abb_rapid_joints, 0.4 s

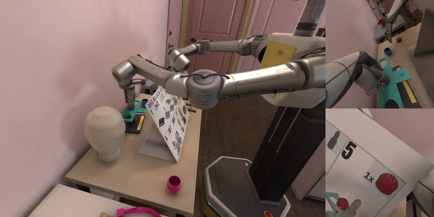R joints 64 55 -65 104 -131 66 -112, 639 -143 120, 0 9 -100, 100 2 0, 104, tips 8 -19 128, 25 122 129, 6 122 130, -11 123 126. L joints 73 26 -53 55 94 -67 -44, 790 47 141, 0 0 -100, -20 98 0, 34, tips 15 -29 133, 25 -81 136, 5 -77 135, -11 -71 131. Torso joints 658. Base. Camera 556 786 558, 7 -86 -50, -99 -11 5
T_ROB_R: MoveAbsJ [64.0,55.1,-65.0,103.7,-131.4,65.6,-111.5], vmax, fine, tool0;
T_ROB_R: g_MoveTo 103.7;
T_ROB_R: Set_thumb [7.7,-19.4,127.6];
T_ROB_R: Set_index [25.4,122.3,129.4];
T_ROB_R: Set_middle [6.2,122.2,130.1];
T_ROB_R: Set_ring [-10.8,122.5,126.3];
T_ROB_L: MoveAbsJ [72.8,25.6,-53.5,54.6,94.0,-66.8,-44.3], vmax, fine, tool0;
T_ROB_L: g_MoveTo 33.5;
T_ROB_L: Set_thumb [15.2,-29.3,133.0];
T_ROB_L: Set_index [25.2,-80.8,135.9];
T_ROB_L: Set_middle [5.0,-77.2,135.3];
T_ROB_L: Set_ring [-11.2,-71.2,131.4];
Set_torso [658.3];
Set_base [0.0,0.0,0.0];

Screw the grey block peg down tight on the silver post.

T_ROB_R: MoveAbsJ [64.0,55.0,-65.1,103.6,-131.4,65.6,-111.6], vmax, fine, tool0;
T_ROB_R: Set_thumb [7.5,-19.2,127.6];
T_ROB_R: Set_ring [-10.8,121.7,127.0];
T_ROB_L: MoveAbsJ [72.8,25.4,-53.4,54.3,94.2,-67.0,-44.6], vmax, fine, tool0;
T_ROB_L: g_MoveTo 42.0;
T_ROB_L: Set_thumb [13.7,-22.3,134.4];
T_ROB_L: Set_index [24.4,-80.0,134.9];
T_ROB_L: Set_middle [6.5,-80.1,135.2];
T_ROB_L: Set_ring [-11.2,-78.9,131.4];
Set_base [0.1,0.0,0.0];
